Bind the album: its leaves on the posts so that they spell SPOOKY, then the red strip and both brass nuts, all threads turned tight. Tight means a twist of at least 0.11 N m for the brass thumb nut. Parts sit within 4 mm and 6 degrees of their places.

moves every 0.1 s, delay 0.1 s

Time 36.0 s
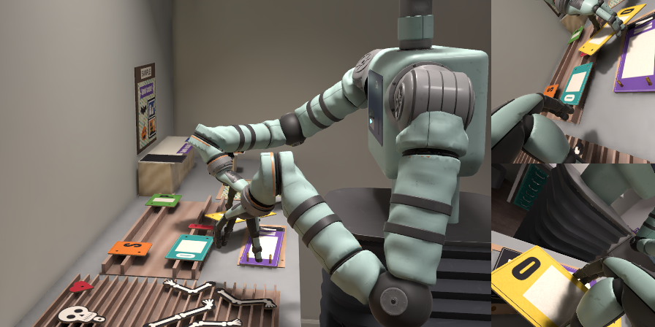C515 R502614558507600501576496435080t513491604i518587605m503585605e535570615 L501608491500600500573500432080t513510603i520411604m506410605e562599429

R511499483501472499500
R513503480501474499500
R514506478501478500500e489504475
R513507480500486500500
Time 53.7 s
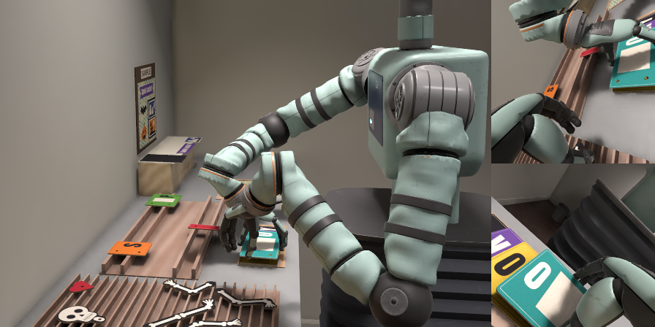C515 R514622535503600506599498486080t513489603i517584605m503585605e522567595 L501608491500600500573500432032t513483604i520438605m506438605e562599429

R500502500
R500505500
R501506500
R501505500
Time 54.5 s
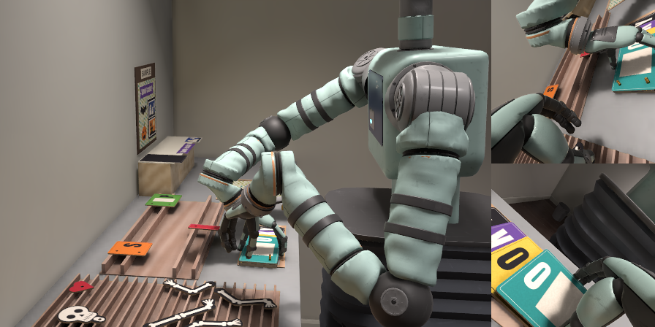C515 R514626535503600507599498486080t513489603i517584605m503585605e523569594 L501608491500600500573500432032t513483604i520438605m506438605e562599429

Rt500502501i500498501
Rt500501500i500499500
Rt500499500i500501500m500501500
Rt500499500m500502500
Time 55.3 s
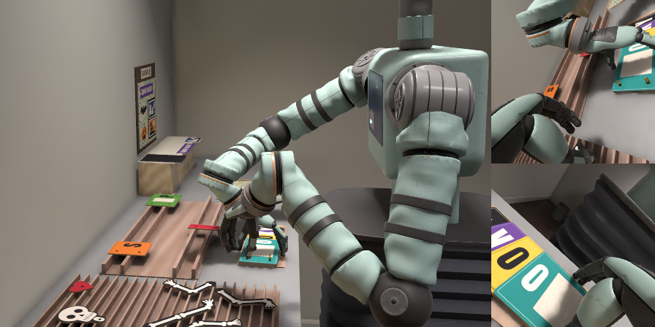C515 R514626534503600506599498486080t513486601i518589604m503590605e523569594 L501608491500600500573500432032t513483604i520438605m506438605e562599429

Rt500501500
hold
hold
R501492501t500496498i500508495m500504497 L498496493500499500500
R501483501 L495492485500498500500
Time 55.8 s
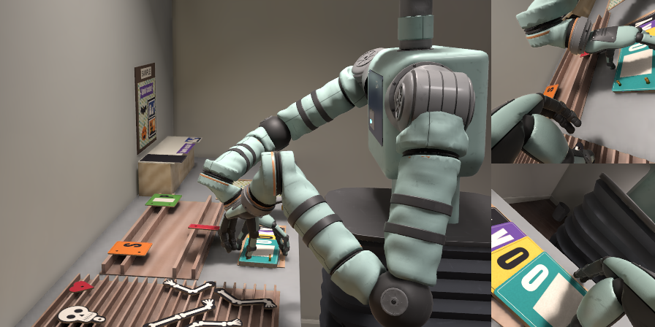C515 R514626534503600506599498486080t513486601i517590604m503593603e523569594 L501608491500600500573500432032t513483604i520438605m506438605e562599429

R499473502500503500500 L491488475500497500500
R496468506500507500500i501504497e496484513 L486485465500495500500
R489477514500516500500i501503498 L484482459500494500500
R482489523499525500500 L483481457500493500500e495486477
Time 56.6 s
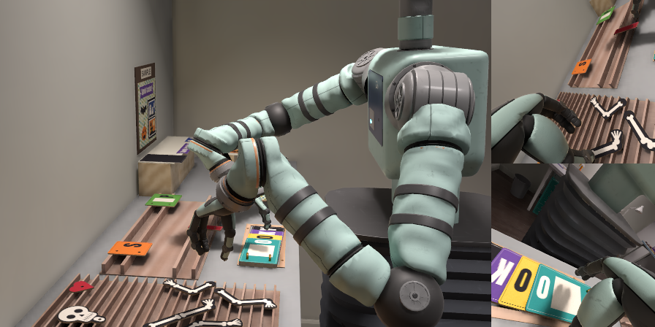C515 R503613546505600503582498442080t513482599i518594602m503597600e527562611 L489595460501600500583500444032t513483604i520438605m506438605e559589411

R479500527499529501500 L489487471500495501500e497490488
R479499527500529501500 L493491481499497500500e497493493
R479499527500530501500 L497495491
R479499527500530501500
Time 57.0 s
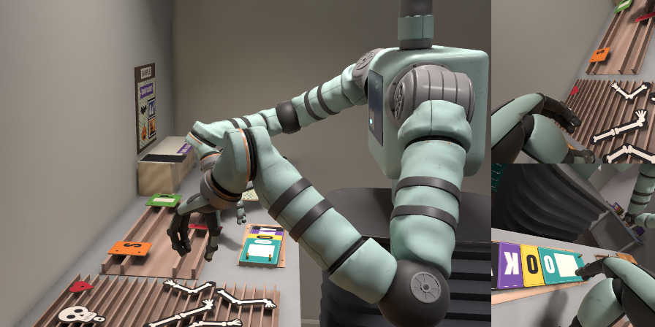C515 R492613560505600500542497409080t513482599i518594602m503597600e537562623 L483590446500600500587500450032t513483604i520438605m506438605e557584405

R479500527499530501500
R479500527499529501500
R479499526500529501500
R479499526500530501500i500503498
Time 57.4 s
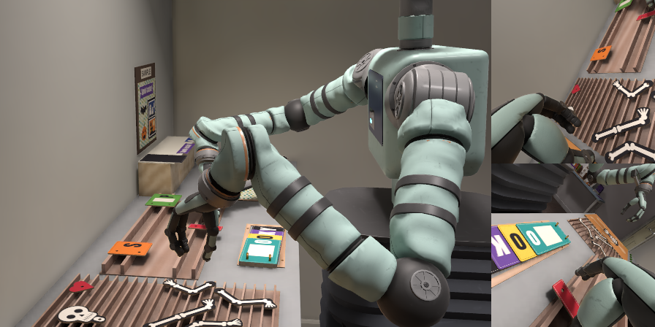C515 R482613572504600497497497400080t513482599i518594602m503597600e543562629 L483590446500600500587500450032t513483604i520438605m506438605e557584405

R479499526500530501500i500503498
R479499526500530501500i500503498
R479499526501530502500
R479500526501530502500
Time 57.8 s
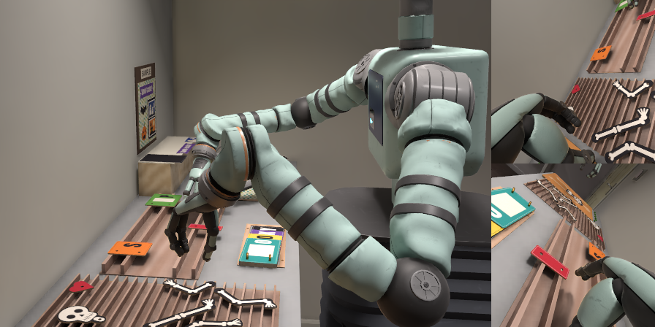C515 R473613582502600495458496409080t513482599i517594602m503597600e547561632 L483590446500600500587500450032t513483604i520438605m506438605e557584405

R480500526500530501500
R480499525500529501500
R479499525501529501500
R478499525501530501500
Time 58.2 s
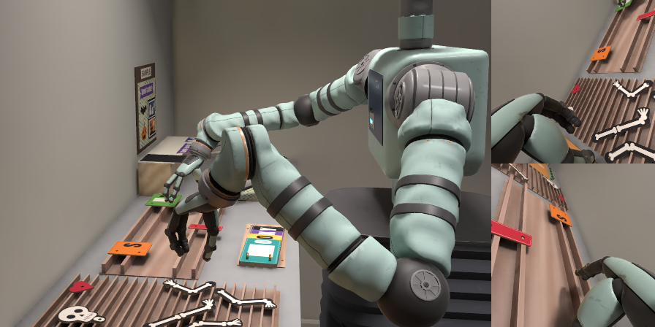C515 R463614594498600496422496438080t513482599i517594602m503597600e549559634 L483590446500600500587500450032t513483604i520438605m506438605e557584405

R479499525501530501500
R479499525501530501500
R480499524502529501500
R482499521502526501500
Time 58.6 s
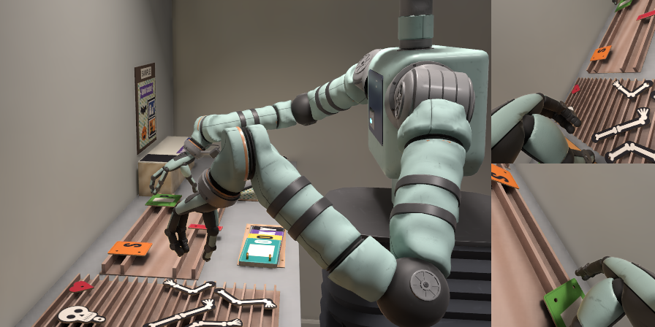C515 R453614605496600497402496479080t513482599i517594602m503597600e547559633 L483590446500600500587500450032t513483604i520438605m506438605e557584405

R486499515501519500500
R491499509501513500500
R496499505501507500500
hold
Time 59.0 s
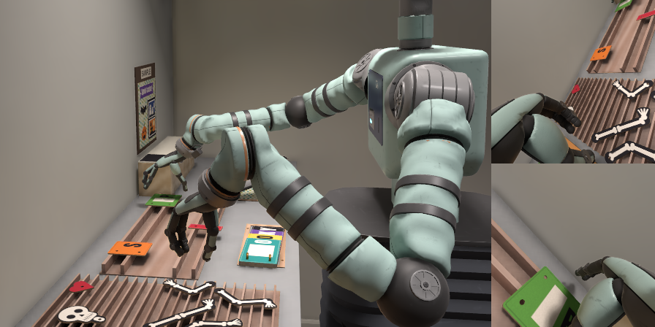C515 R446614613496600500401496510080t513482599i517594602m503597600e542560629 L483590446500600500587500450032t513483604i520438605m506438605e557584405

Ri500503498
Ri500503498
Ri500503498
hold
R501498499
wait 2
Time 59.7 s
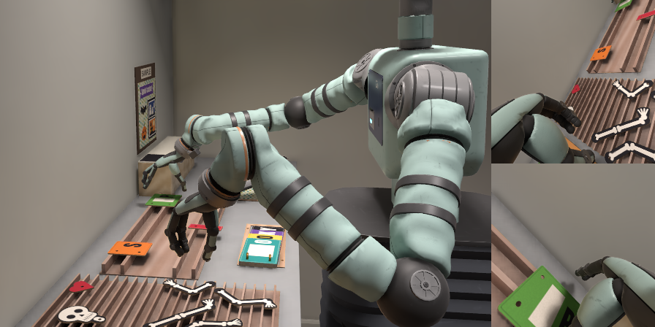C515 R446614613496600500401496511080t513482599i517594602m503597600e542560629 L483590446500600500587500450032t513483604i520438605m506438605e557584405

hold
R501503499
R501509499
R501513499
R501515499
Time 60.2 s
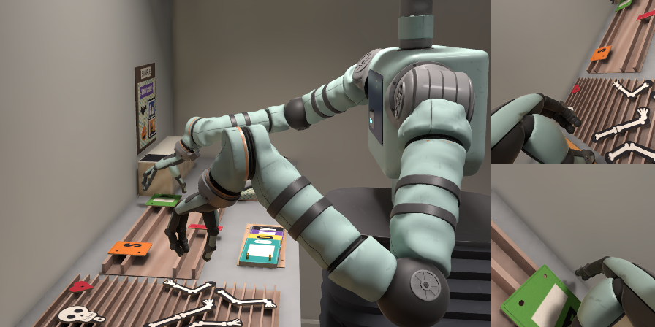C515 R446616613496600500401496511080t513482599i517594602m503597600e542561628 L483590446500600500587500450032t513483604i520438605m506438605e557584405

R501513499
R501508500500500501500
R501503500
R501500500
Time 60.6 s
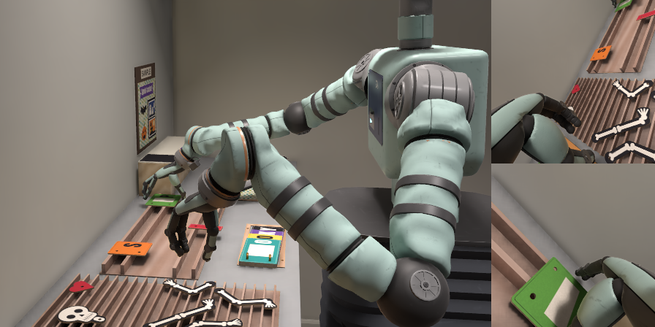C515 R446623612495600500401495511080t513482599i517594602m503597600e542564626 L483590446500600500587500450032t513483604i520438605m506438605e557584405

hold
Ri501503498
Rt500503502i501496502m500498502
Rt500505503i500490504m500496503
Rm500496503
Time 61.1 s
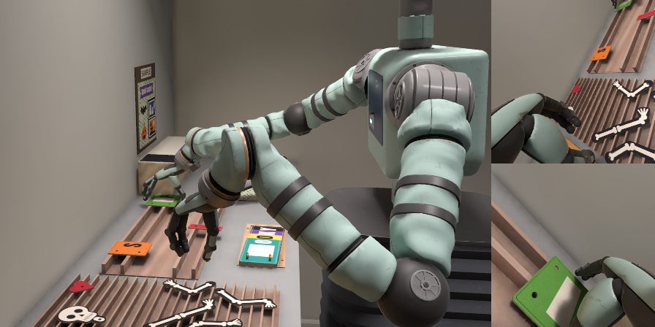C515 R446623612495600500401495511080t513483600i518592603m503596602e542564626 L483590446500600500587500450032t513483604i520438605m506438605e557584405

Rt500504502m500495503
Rt500505502i500496500m500494502
Rm500494501
Rt500499500i500503499m500495500
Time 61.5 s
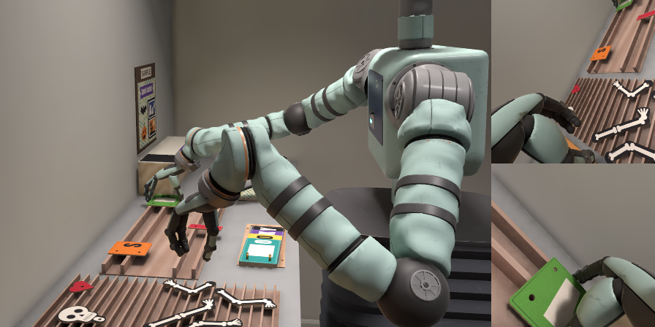C515 R446623612495600500401495511080t513488602i517584606m503591605e542564626 L483590446500600500587500450032t513483604i520438605m506438605e557584405

Rt500499500m500494501
Rm500494500
Rm500495500
Rm501500500
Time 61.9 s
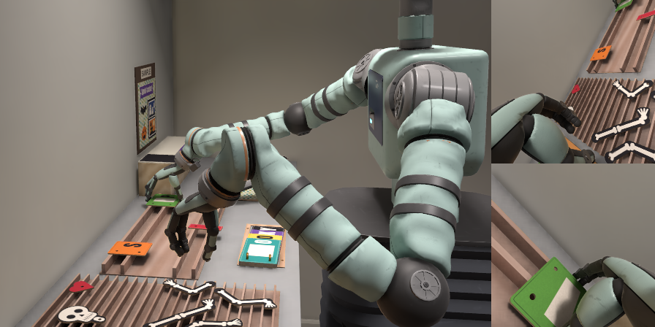C515 R446623613495600500401495511080t513487602i518587605m503584605e542564626 L483590446500600500587500450032t513483604i520438605m506438605e557584405

Rt500506502i500496501m500501500
hold
Rm500499500
Rt500503501m500497500
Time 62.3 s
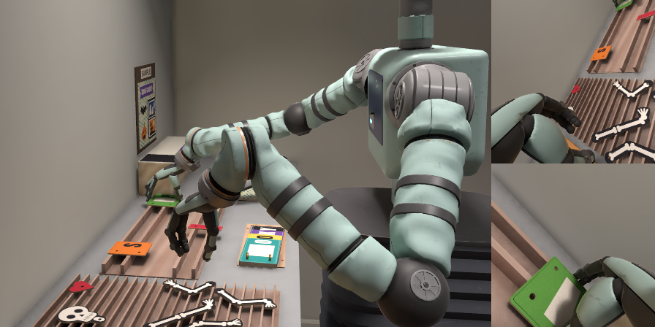C515 R446623612495600500401495511080t513489603i518585605m503584605e542564626 L483590446500600500587500450032t513483604i520438605m506438605e557584405

hold
hold
R501491500
R502482498
R508477491
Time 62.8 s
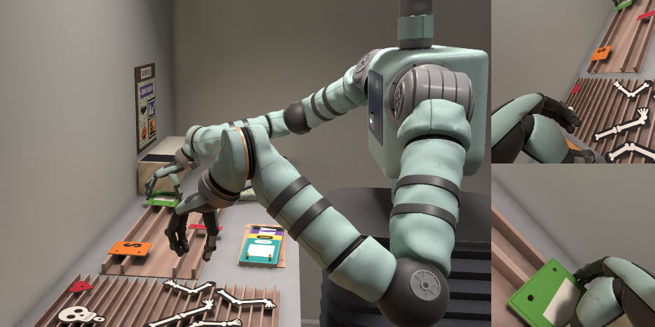C515 R446621613495600500401495511080t513489603i518585605m503583605e542564626 L483590446500600500587500450032t513483604i520438605m506438605e557584405

R516477483
R525485472
R531494464501500499500
R533498461501501499500
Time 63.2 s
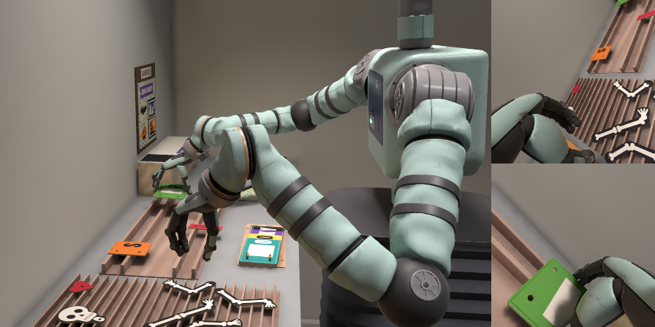C515 R456613601495600501401495511080t513489603i518585605m503583605e548563631 L483590446500600500587500450032t513483604i520438605m506438605e557584405

R534499460
R534499460
R535499460500500500500
R535499460501500499500
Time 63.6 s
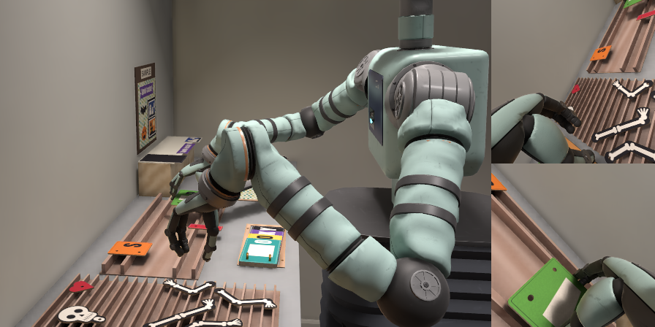C515 R469613586495600502401495512080t513489603i518585605m503583605e552567630 L483590446500600500587500450032t513483604i520438605m506438605e557584405

R534499460
R534500460
R534500460500501500500e501521482
R534499461501501500500
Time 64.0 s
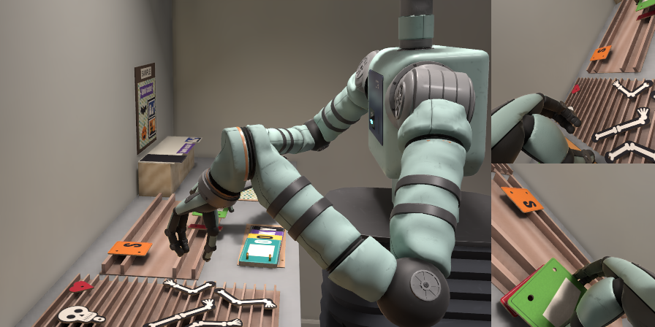C515 R484613568495600503401495512080t513489603i518585605m503583605e554576625 L483590446500600500587500450032t513483604i520438605m506438605e557584405

R534499461
R534499460
R533499462501501499500
R531503465e508523466
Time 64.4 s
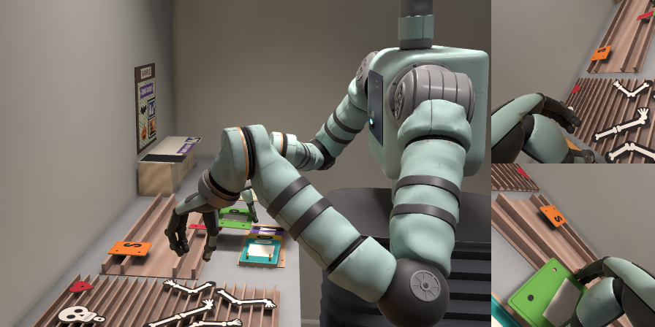C515 R499613551495600504401495513080t513489603i518585605m503583605e556587613 L483590446500600500587500450032t513483604i520438605m506438605e557584405

R528506469
R520507478
R513508486
R507504494
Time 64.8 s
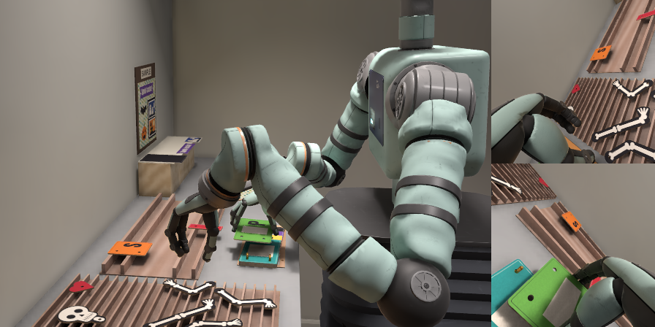C515 R509616539496600505401495514080t513489603i518585605m503583605e560596600 L483590446500600500587500450032t513483604i520438605m506438605e557584405

hold
R500499501
hold
R501499500
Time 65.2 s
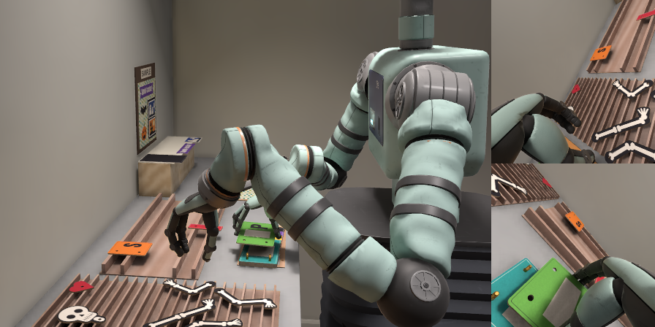C515 R510617537496600505401495514080t513489603i518585605m503583605e561596599 L483590446500600500587500450032t513483604i520438605m506438605e557584405

R502500497499500500500
R503502493498500499500
R504503490498500499500
R504503488498500499500
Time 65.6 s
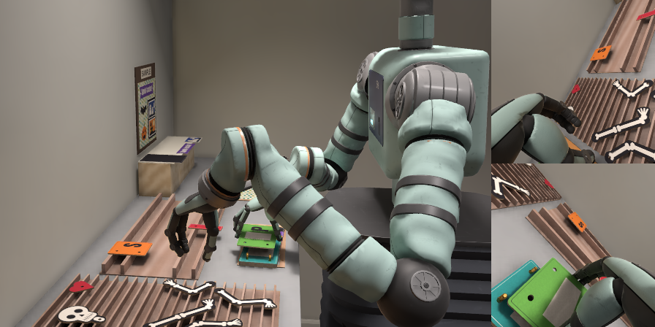C515 R511618534497600503401497514080t513489603i518585605m503583605e562597597 L483590446500600500587500450032t513483604i520438605m506438605e557584405

R503504490498500499500
R503504493e496499499
R502503497499499500500e496498502
R501502500e498499502
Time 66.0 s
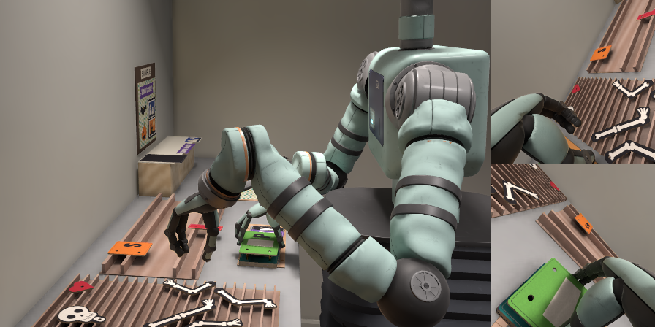C515 R512621531498600501401498513080t513489603i518585605m503583605e561597595 L483590446500600500587500450032t513483604i520438605m506438605e557584405

R501501501e499499502
R501501501
R501502501
R501502500
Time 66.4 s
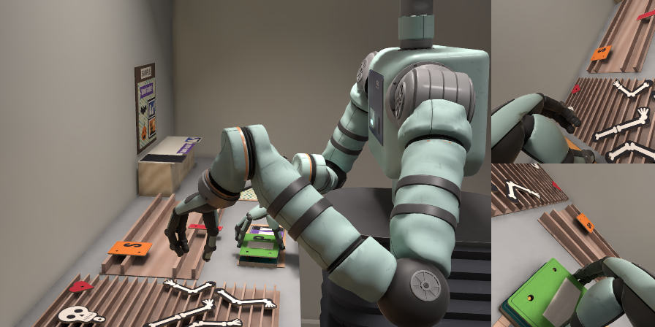C515 R512622531498600501401498513080t513489603i518585605m503583605e561597596 L483590446500600500587500450032t513483604i520438605m506438605e557584405

hold
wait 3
R501499501
R501499502
hold
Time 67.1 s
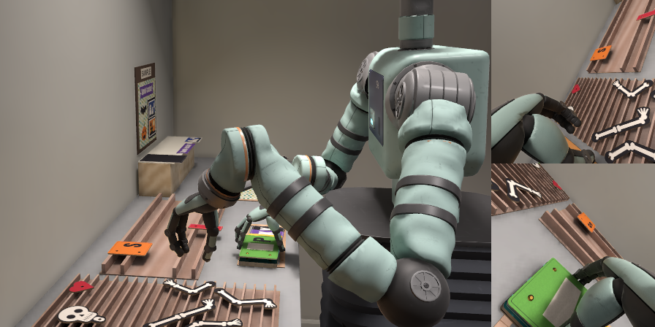C515 R512622531498600501401498513080t513489603i518585605m503583605e560597596 L483590446500600500587500450032t513483604i520438605m506438605e557584405

hold
hold
R501501501
R501504501
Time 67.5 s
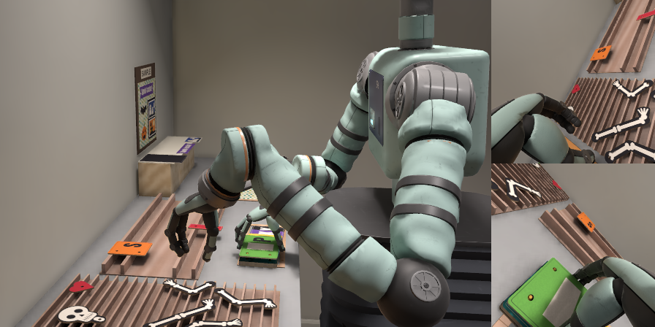C515 R512623531498600501401498513080t513489603i518585605m503583605e561597597 L483590446500600500587500450032t513483604i520438605m506438605e557584405

R501504501
R501504501
hold
hold
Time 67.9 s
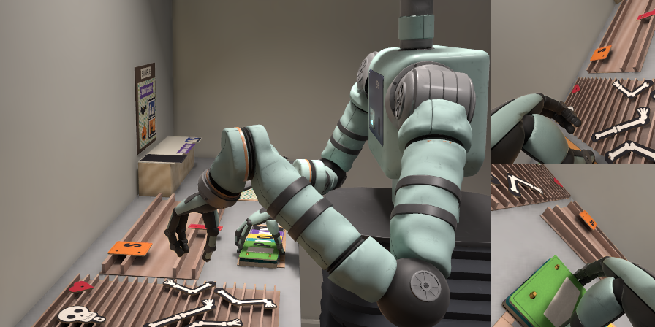C515 R512625531498600501401498513080t513488603i518585605m503583605e560597597 L483590446500600500587500450032t513483604i520438605m506438605e557584405

hold
Rt500501500i500499500m500499500
Rt501500500i500499500m500500501
Rt500499500i500501500m500501500
Rt500498499i500502500m500502500
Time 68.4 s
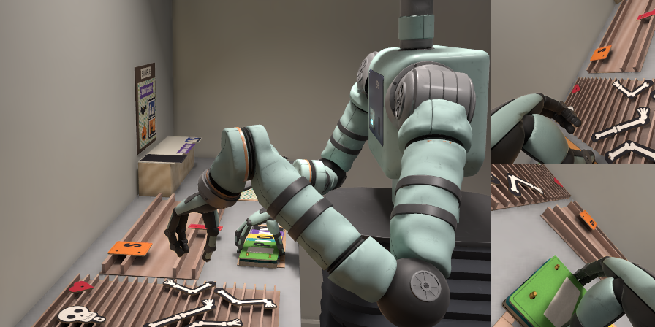C515 R512625531498600501401498513080t513488603i518585605m503584605e560597597 L483590446500600500587500450032t513483604i520438605m506438605e557584405

Rt500498499i500503500m500503500
Rt500495497i500505498m500506499
Rt500497498i500506497m500508498
Rt499500500
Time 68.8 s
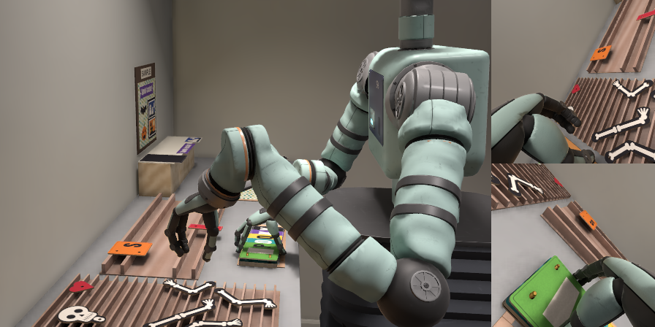C515 R512625531498600501401498513080t513485601i518587605m503587605e560597597 L483590446500600500587500450032t513483604i520438605m506438605e557584405

Rt500502501
Rt500502501
hold
hold
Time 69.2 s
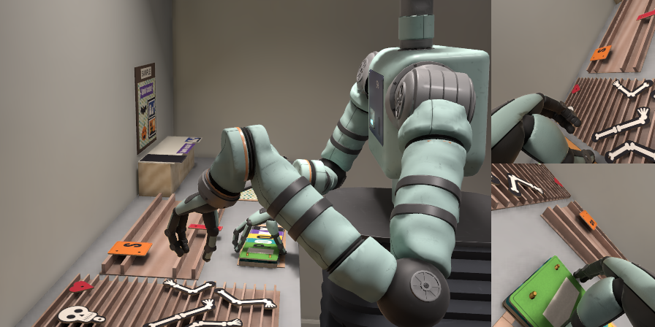C515 R512625531498600501401498513080t513485601i518590604m503593603e560597597 L483590446500600500587500450032t513483604i520438605m506438605e557584405

hold
hold
hold
hold
R501491500
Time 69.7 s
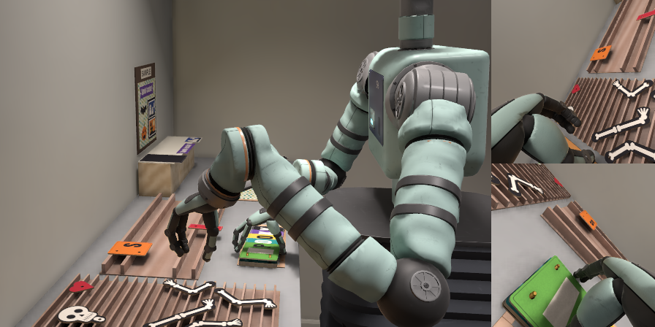C515 R512625531498600501401498513080t513485601i518590604m503593603e560597597 L483590446500600500587500450032t513483604i520438605m506438605e557584405

R501483500
R501480501e500503493
R501482501e500502493
R501489501e501502495
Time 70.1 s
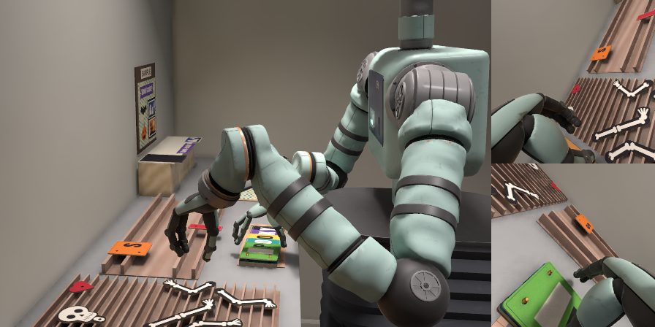C515 R512618531498600501401498513080t513485601i518590604m503593603e561598594 L483590446500600500587500450032t513483604i520438605m506438605e557584405

R501495501e500500498
hold
hold
R500500495500501500500t500503502i500496502m500497502
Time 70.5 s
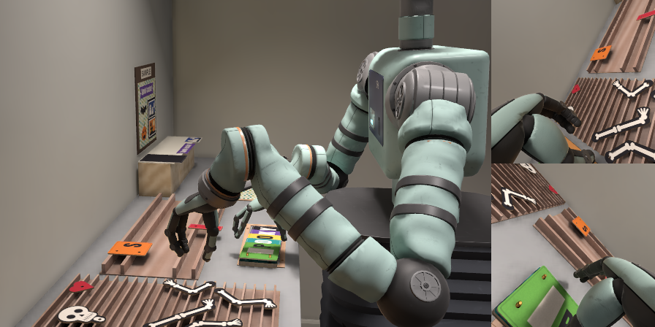C515 R512617531498600501401498513080t513485601i518590604m503593603e561598594 L483590446500600500587500450032t513483604i520438605m506438605e557584405

R500499489499501499500t500509503i500491502m500492502
R500499487t500513503i500488501m500488501
R500499488500501499500t500511502i500489500m500489501
R501498493i500490499m500488500
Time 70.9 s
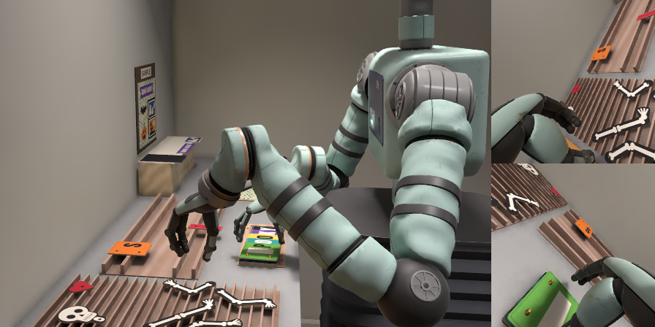C515 R512617527499600500401499514078t513493604i517581606m503586605e561599589 L483590446500600500587500450032t513483604i520438605m506438605e557584405

Rt500508500i500489500m500488500
R501499501t500512500i500489500m500488500
Rt500511500i500495500m500489500
Rt500511500i500496500m500495500
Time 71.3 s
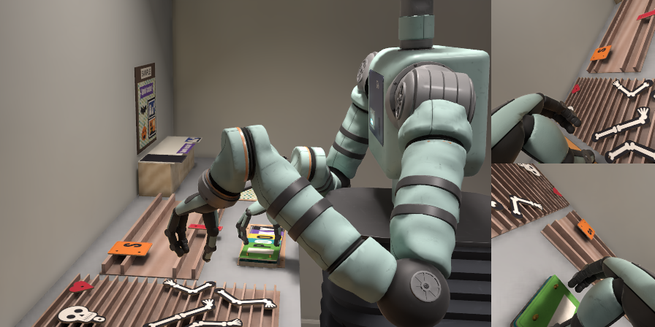C515 R512617525500600500401500515052t513504605i517567605m503571605e561600586 L483590446500600500587500450032t513483604i520438605m506438605e557584405

Rt500503500m500496500
Rt500503500
Rt500503500i500497500
Rt500500499i501500500
Rt500501500i500501500
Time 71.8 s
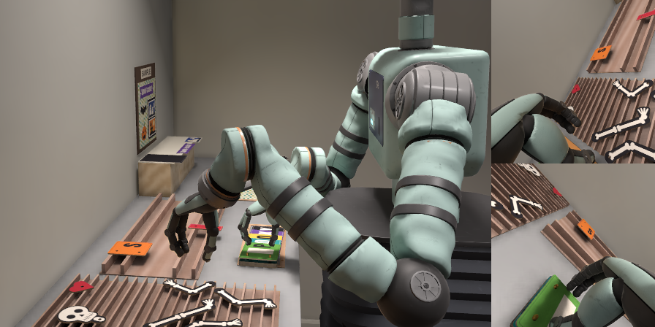C515 R512617525500600500401500515036t513514605i517562605m504564605e561600587 L483590446500600500587500450032t513483604i520438605m506438605e557584405

Rt500501500
hold
R501502501
R501508501499500500500
R500510501e494496510
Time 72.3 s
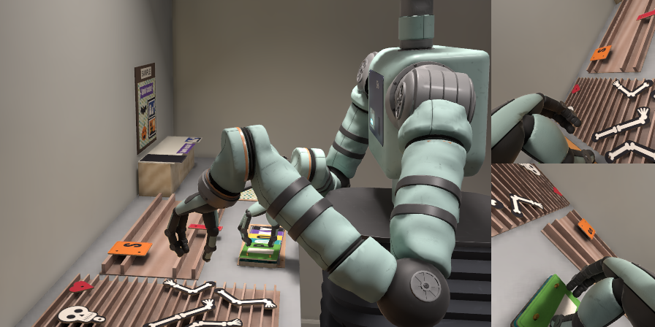C515 R512618525500600500401500515036t513515605i517564605m504564605e561600587 L483590446500600500587500450032t513483604i520438605m506438605e557584405

R500509502
R501506501500499500500
R502504500
R501502501
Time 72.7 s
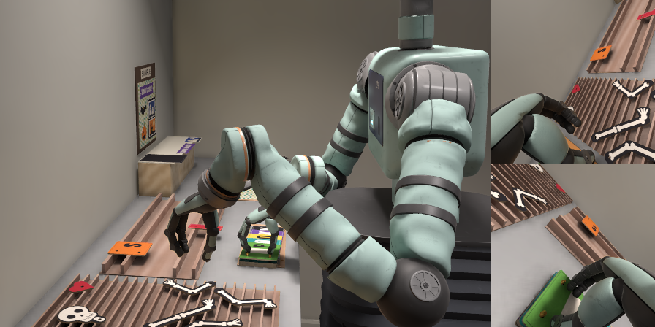C515 R512622525500600500401500514036t513515605i517564605m504564605e559599590 L483590446500600500587500450032t513483604i520438605m506438605e557584405

R501500503
R501499503
R501499502
R501499500
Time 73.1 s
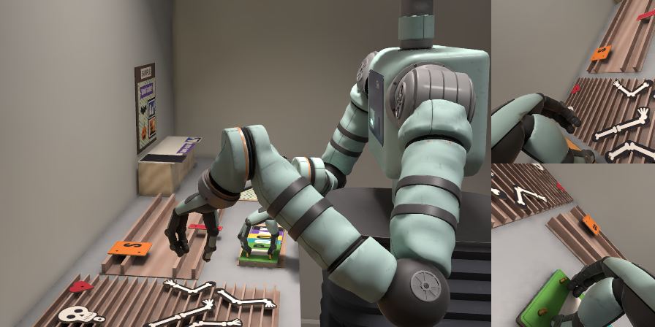C515 R512623526500600500401500514036t513515605i517564605m504564605e560598591 L483590446500600500587500450032t513483604i520438605m506438605e557584405

R501499499
R500499498
R500499498
R501499499
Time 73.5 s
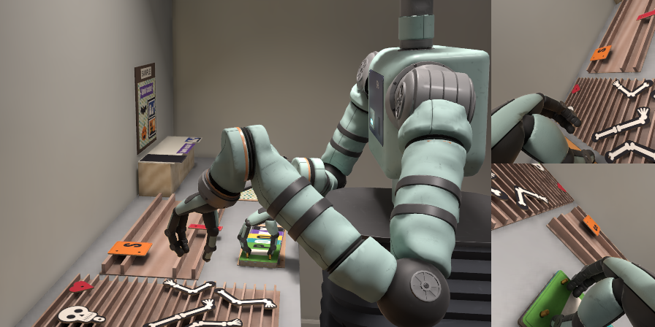C515 R512623525500600500401500514036t513515605i517564605m504564605e559598590 L483590446500600500587500450032t513483604i520438605m506438605e557584405

R501499500
R501500501
R501500503
hold
R500500502
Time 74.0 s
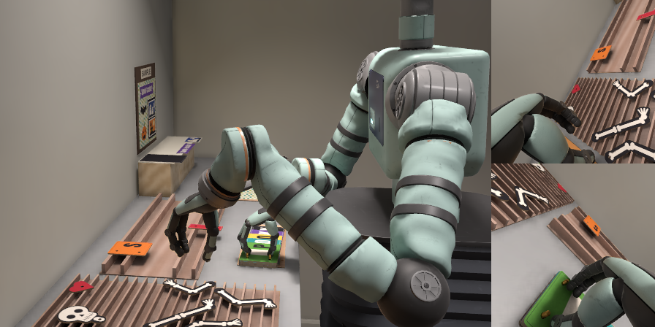C515 R512623525500600500401500514036t513515605i517564605m504563605e559598590 L483590446500600500587500450032t513483604i520438605m506438605e557584405

Ri501500500
R501500501t499500500m500501500
R503501501
hold
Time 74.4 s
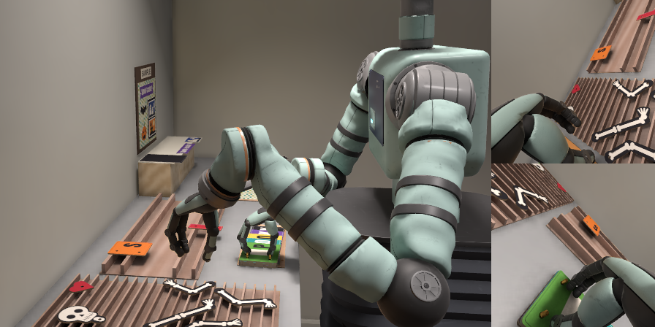C515 R512623525500600500401500514036t513515604i518564605m504564605e560598591 L483590446500600500587500450032t513483604i520438605m506438605e557584405

hold
R501501501
R501498501
R501494501i499500500
R500491501
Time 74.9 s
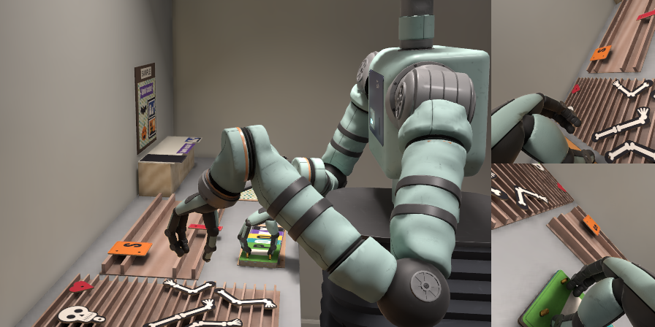C515 R512623525500600500401500514036t513515604i518564605m504564605e560599590 L483590446500600500587500450032t513483604i520438605m506438605e557584405

R501490501
R501492500
R501496500
hold
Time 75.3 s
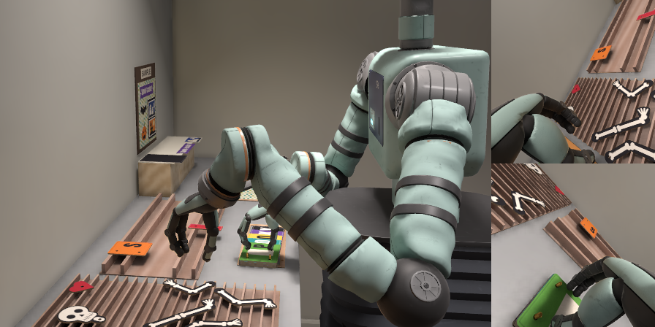C515 R512619525500600500401500514036t512515604i517564605m504564605e560599589 L483590446500600500587500450032t513483604i520438605m506438605e557584405

hold
R501492501t500496500i500504500m500504500e498500498
R499484501t500490500i500509500m500509500e498501494
R486483501t500485500i500514500m500514500e490498493
R471486502500500501500t500483500i500517500m500516500e478492496
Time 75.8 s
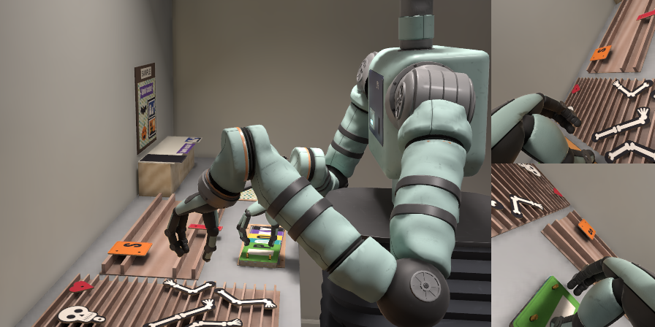C515 R511615525500600500401500514048t512509605i517570605m503570605e558599587 L483590446500600500587500450032t513483604i520438605m506438605e557584405

R458492502500499501500t500483498i500514499m500517499e467485502
R449498502500499501500t501483495i500516495m500518496e461479506
R446500502500499502500t501486494i500513494m500514495e461476507
R446499503500498502500t500491496e464475505
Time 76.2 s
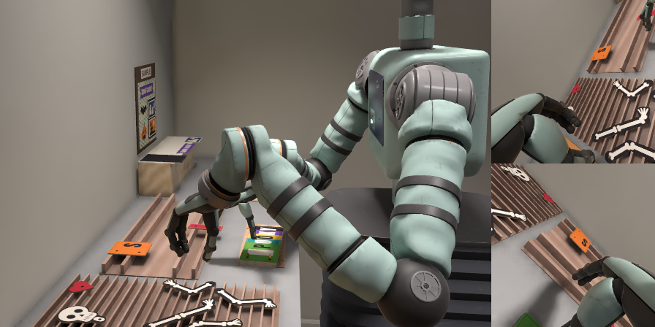C515 R491613526499600500401499513080t513488602i517590603m503592603e543591588 L483590446500600500587500450032t513483604i520438605m506438605e557584405

R447499503500498502500e467475502
R446499503499499503500m500501500e469474498
R446500503499499503500e472474495
R446500503e473474490
